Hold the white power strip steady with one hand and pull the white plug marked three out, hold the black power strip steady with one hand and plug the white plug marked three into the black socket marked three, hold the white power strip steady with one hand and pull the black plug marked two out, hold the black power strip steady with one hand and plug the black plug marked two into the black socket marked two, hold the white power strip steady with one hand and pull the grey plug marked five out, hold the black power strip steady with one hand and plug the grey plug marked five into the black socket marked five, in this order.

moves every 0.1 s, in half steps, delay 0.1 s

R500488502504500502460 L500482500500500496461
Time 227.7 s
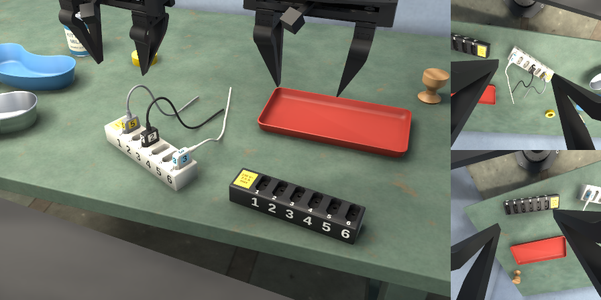C539 R521570364501600499408501540066 L462570382498600500409498541066

R493492507503496504460 L501486504505498495500
R481500520503490508460 L501492508509496491500
R466510534502482514470 L504504519518492488500
R450518546504474521500 L507516525524490487500
R441520553505470527500 L508514533530490484500
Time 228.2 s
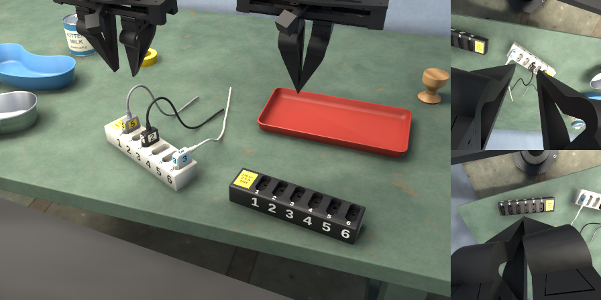C539 R517573367495600498405496531000 L463575384499600507407497537027

R437520557506466531500 L510510537535492480500
R436518559508466531500 L510504537535496476500
R436512559510466531500 L510496535535498474500
R436508559514468532500 L508492533536502472500
R436506561516468534500 L510488531536504472500
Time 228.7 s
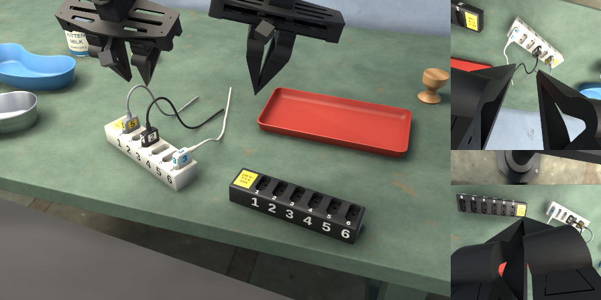C539 R504579377477597497403477506000 L465582391509595530405499532027

R436508563518468534500 L511490528534508472500
R438510565518470534500 L513492526534512472500
R437518567520470535500 L514500520531516474500
R437526569520472535500 L515506512529520475500
R439536571520472533500 L514522502527524479500
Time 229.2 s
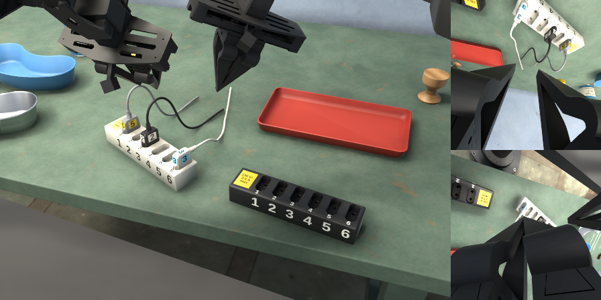C539 R491585389456590498412457479000 L468587396524584549408504539027

R443546574520474533500 L515538494524528483500
R445558572520476533500 L512550485520532488500
R449570568520480531500 L511556479517534490500
R456572561519484526500 L511562479513530494500
R464568550515490522500 L510564483508526497500
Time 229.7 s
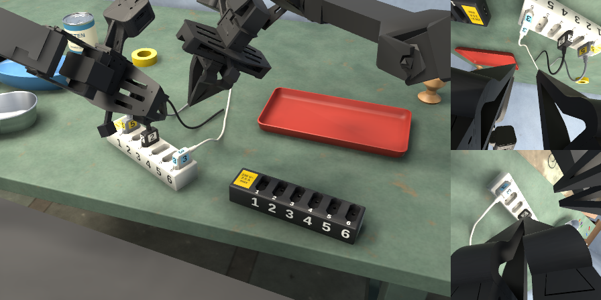C539 R481601401440580498428444459000 L470599394540575553418504557027

R469554537512494518500 L507556491506520499500
R473540523508496513500 L506542501
R478518515 L505526505
hold
R487486508 L503502506
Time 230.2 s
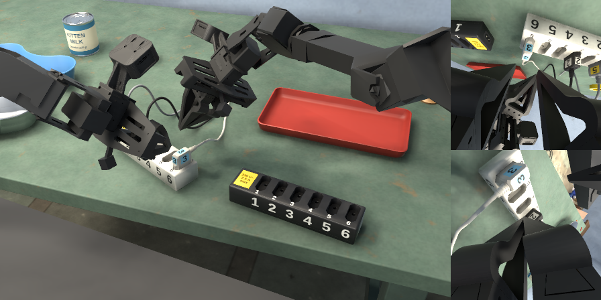C539 R477613405435576498433441455000 L470609393545574551423503563027

hold
L502496502
R487488504 L508496503
R482500500506500503500 L517496508500500496500
R474512497 L525500511499502496500
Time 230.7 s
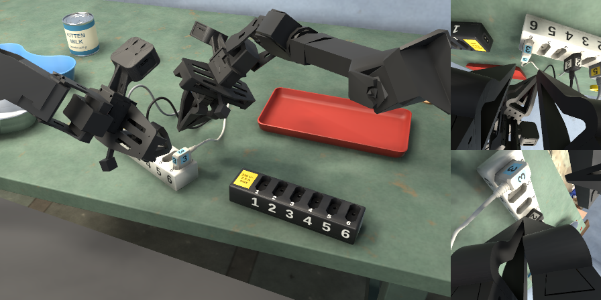C539 R476614405434575499433441455000 L470610393544574551423502564027

R469522492504500500500 L532504516497502494500
R468524494 L530508518
R472524497 L526510515499500494500
R482524498 L523510513
R490522501 L521508509
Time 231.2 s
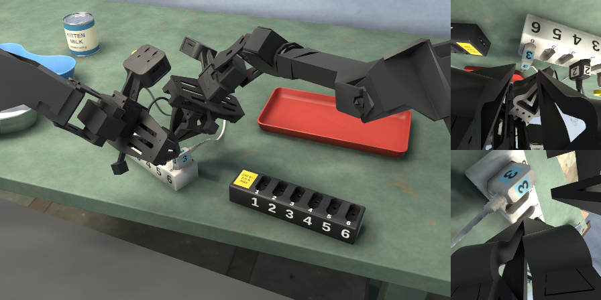C539 R472621404435576499433442454000 L474614396545574550423504564027

R496526498500500500500 L521506509
R499530494496500498500 L519502506
R503544488495498495500 L519498506
R508558483493498491500 L517496506
R508562481493496491500
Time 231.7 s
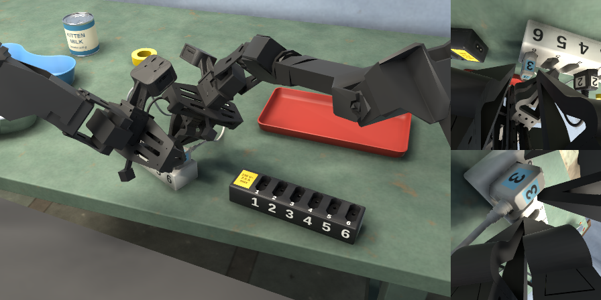C539 R471622404434575500433441455000 L475618397545574550423504564027

R510564481
hold
L512486503501500494473
hold
hold
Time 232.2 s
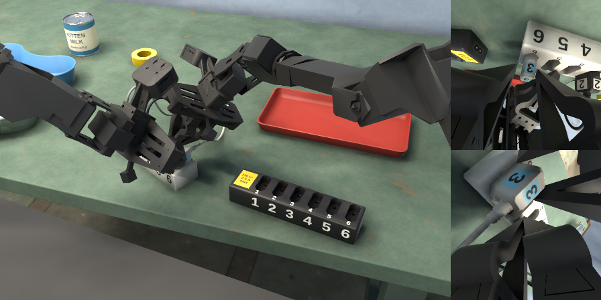C539 R471622404434575500433440456000 L475618398545574550423504563013

R509564479
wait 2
L516470498501500494500
R509564479493494489500 L521452496503498492500
L523432495
L527412495505498491500
L529400493505498489500
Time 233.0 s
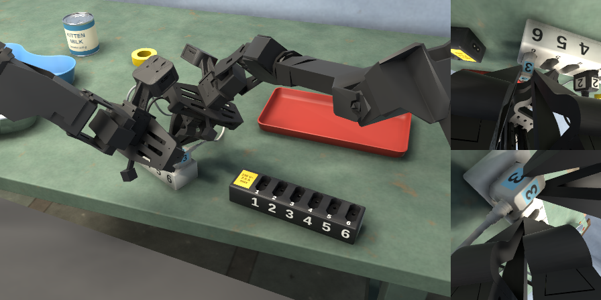C539 R471622404433575499433440456000 L475618397543575551422502562013

L533392492504496486500
L533394492504498484500
hold
hold
hold
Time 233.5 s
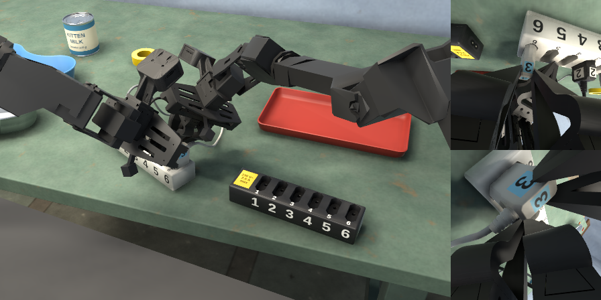C539 R470622403433575499433440456000 L474615397537577553420497560013

L522432499496506479500
L514454502493510479500
L514448502491510479500
L520438498
L523430497500504484500
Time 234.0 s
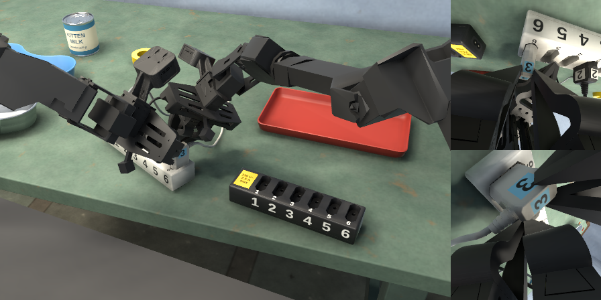C539 R470622403433575499433440456000 L474615397542577548422503563013

L525422495502502484500
L527418497
L529412495
hold
L530412500
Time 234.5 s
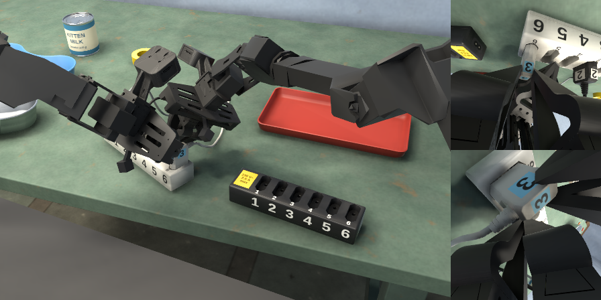C539 R470622403433574499434440456000 L474615397540578547422501563013

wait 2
L520436500500504484500
L512456501498506486500
L514450500
L520438498500504484500
L523430497
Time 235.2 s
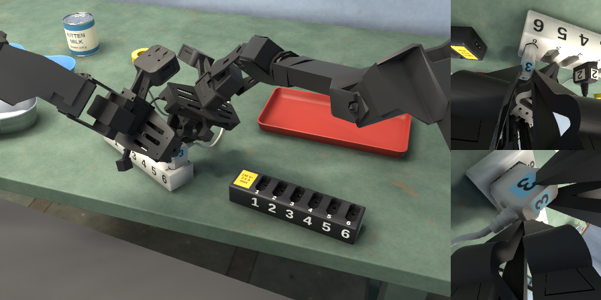C539 R470622403433575499434440455000 L474615397541579546423503564013

L527422497
L527416497502502484500
L529412497
hold
L530412500
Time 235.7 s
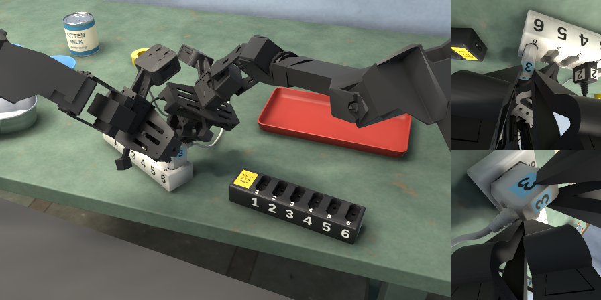C539 R470622403433574499434440455000 L474615397540580545423502564013

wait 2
R515548492495498491500 L520438500502502484500
R509530495497498496500 L514456500503502488500
R502508500500498498500 L508468497
R498488504502500500500 L504474497504504486500
R495480505500502504500 L503476494504504486500
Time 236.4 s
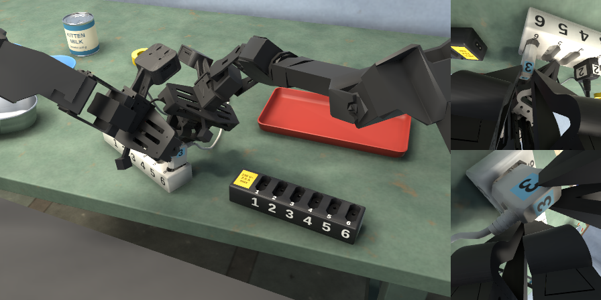C539 R470622403433574499434440455000 L474615397541579546424502564013

R495478507493502507500 L503476494506506485500
R495478507482504512500 L503476492506506487500
R499482510472508517500 L503476492506506487500
R503484510465512520500
R504486513463512522500
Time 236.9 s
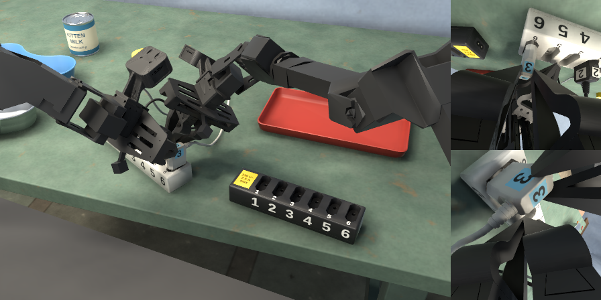C539 R469621403429570492436431466000 L473615397546575548425505566013

R506486513465512520500 L505476491
R508488513472510519500 L505476491501504494500
R507488511480508514500
R505490511489504511500
R505500509493502505500
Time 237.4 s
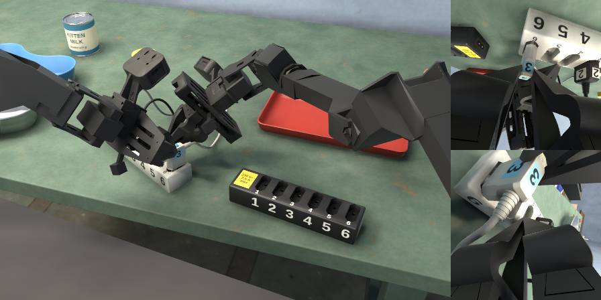C539 R469622404421559482442419488000 L473615397547574548425504566013

R507510505498502502500
R510516503498502500500
R510524501498500498500
R510526499499500496500
hold
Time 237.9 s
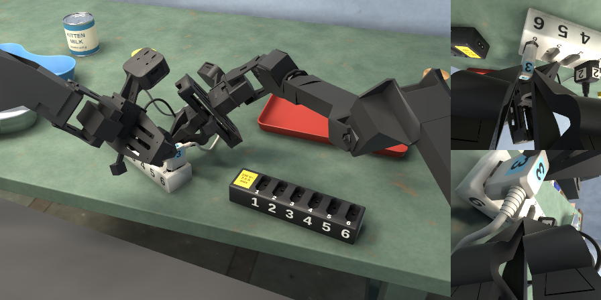C539 R469623404420557481444418492000 L473615397547574548425504566013

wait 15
L509468495501502492500
L512458497501500492500
L516448498501500490500
L520436498
L519430494501502488500
L517426492
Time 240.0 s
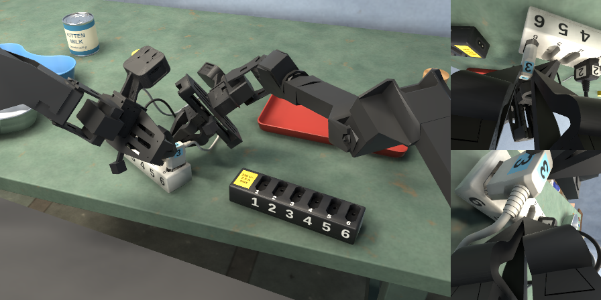C539 R469623404420557481444418492000 L473613397546574548425504566013

L512430487499500488500
L508434485499500492500
L506442487
L507448489
hold
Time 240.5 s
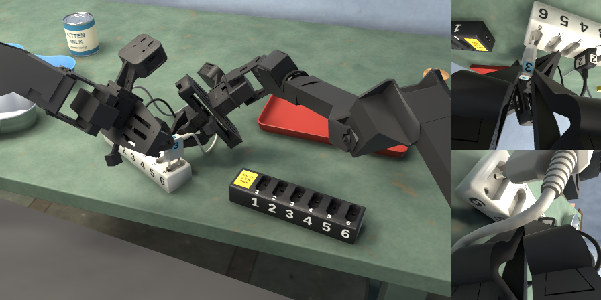C539 R469623404420557481444418492000 L473609394547575548425504566013

hold
L510460497
hold
R510522501
R506500503502500496500 L510462499501500492500
R503476506504500500500
R513452510508498501500 L507454495501500494500
R529428514512496503500 L503444488499500494500
R552402516518492504500 L510424485495502493500
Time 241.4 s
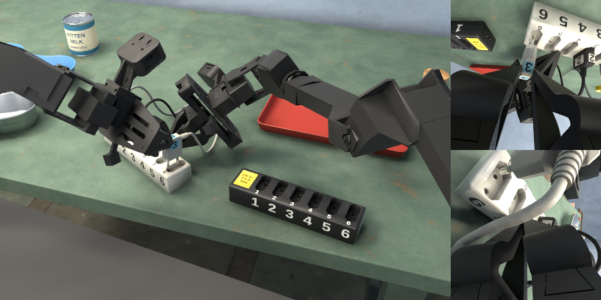C539 R470623403420557480443418492000 L472608394545575548425503566013

R572378521526488505500 L520410484491504493500
R582372520534482506500 L538418487487508494500
R583378512539476507500 L552436488482510496500
R576390503541472507500 L563448492480514496500
R569398496541470507538 L569460492478516495500
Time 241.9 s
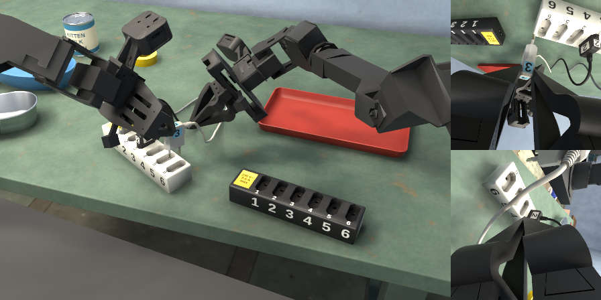C539 R484610405421558479447419473000 L476599390547579539430506571013

R565404492541468507500 L574468491479516493500
R566408490541468507500 L578468491479518491500
R570414488541468507500 L580468492479520489500
R572418487539468507500 L580468492479522487500
R574422485539468507500 L579468494480522485500
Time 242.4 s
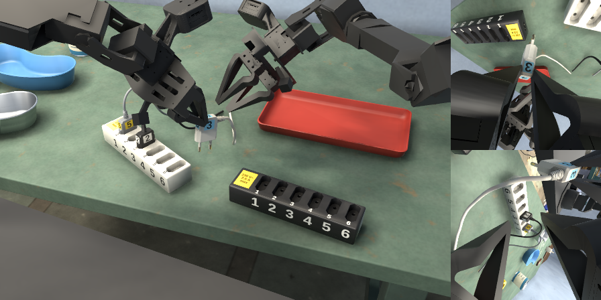C539 R497600403424560476461428443038 L489596389551583521441516579013

R575424483539468507500 L579470496482522484500
R575430479537466507500 L579470498484520482500
R576434475537466509500 L577470497484520480500
R576440473535464508500 L577470499485522478500
R574444471535464510500 L578472502487522476500
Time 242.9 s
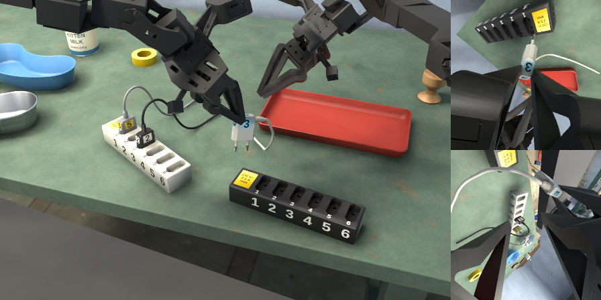C539 R512594399427563471481442421038 L503595387559581503457529585013

R574450469531466510500 L576476505487520474500
R570456468531466510500 L573480509489518474500
R560464469527468509500 L567486510491514475500
R550472470523472509500 L559490509493510477500
R531484476519480508500 L545494508494506481500
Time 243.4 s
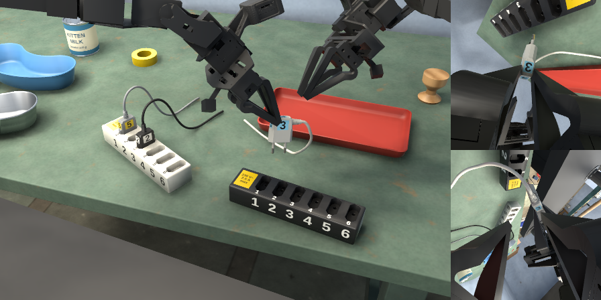C539 R526592393431563465506456410038 L516597388568573488474539588013

R516490482515488506500 L534494504
R505486489 L524488503
R500478496
hold
hold
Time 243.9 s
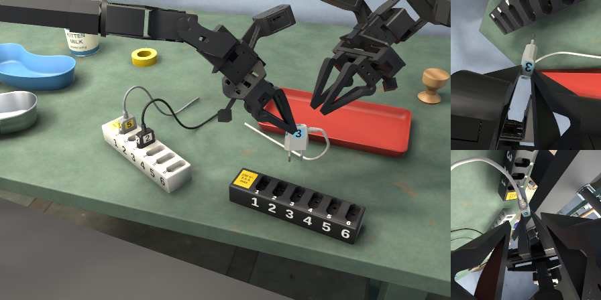C539 R529595390431562462514460409038 L521600389570570484478542588013

R490478497
R483490492512502499500
R473498489512504499500
R467498488512504501500
R467494488
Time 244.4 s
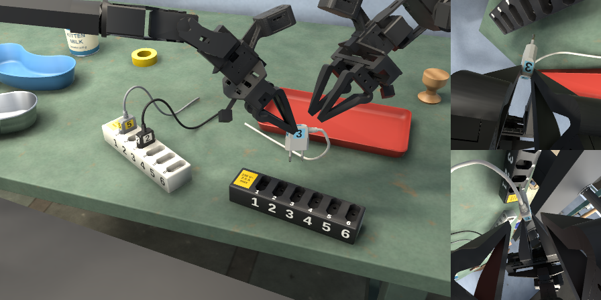C539 R527599389431563464512461409038 L521600389570570484478542588013

R471490490
R476484495
R480480498510502501462
hold
R490470501
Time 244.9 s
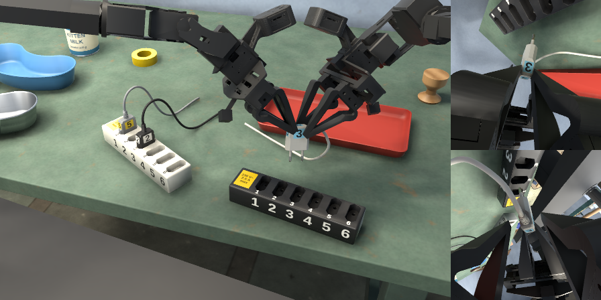C539 R523603386431563465511461408020 L521600389570569484478542588013

hold
hold
hold
L510470501499500494516
hold
R492468503
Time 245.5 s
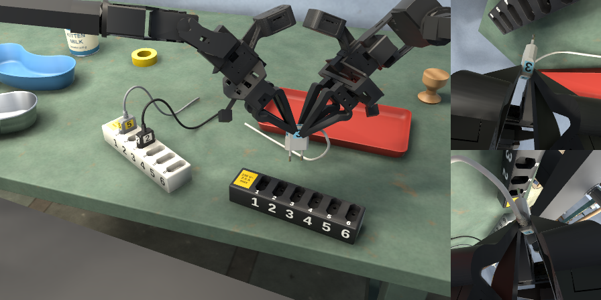C539 R523603386431563466510462408013 L521600389570569484478542588029

hold
R503466506508498503500 L500466504501500494500
R520462515508496501500 L487450504503500492500
R530456518512490501500 L471434507
R530454516518480502500 L459406507503500492500
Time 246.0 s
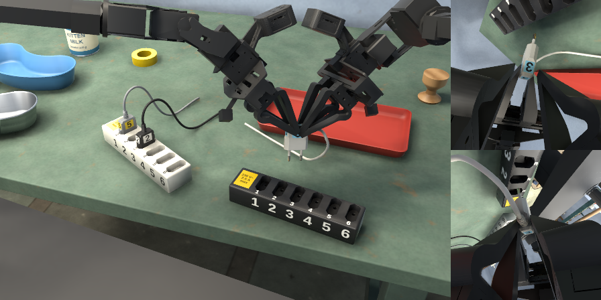C539 R523602387431564465512463408013 L519602389569570484478542588029

R521462507520470502500 L451390502503498492500
R506468499522464503500 L445396491504496499500
R499474494522462505500 L444416481507494507500
R493478493522460505500 L453434472511492511500
R491484491522458505500 L467458470514490514500
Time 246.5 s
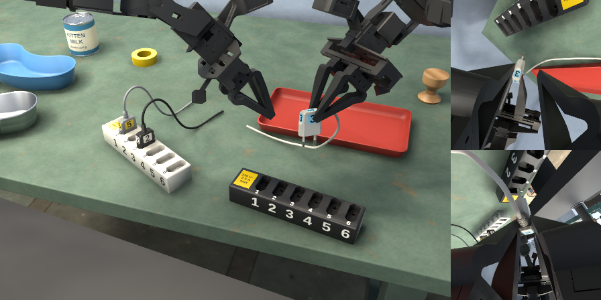C539 R527597387438567459532475409013 L509592388566574487473539588029

R491488491520458504500 L479482475516488516500
R491494491517458506500 L484496484516486516500
R493498491515458506500 L487500494516484514500
R493504489513456506500 L490510499518484514500
R495508489513456508500 L490524501518482516500
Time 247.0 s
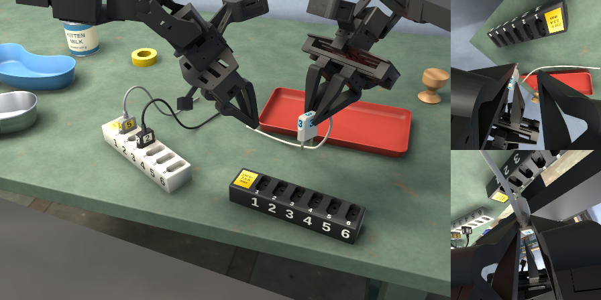C539 R526598385448570450559486420013 L504595384555584501458527587029

R493514489509456507500 L492530501518482514500
R495520489507458507500 L492534503519484512500
R495522491505462507500 L495534505519486510500
R495522491503466506500 L499534508517488508500
R497520492501472506500 L503530506513490506500
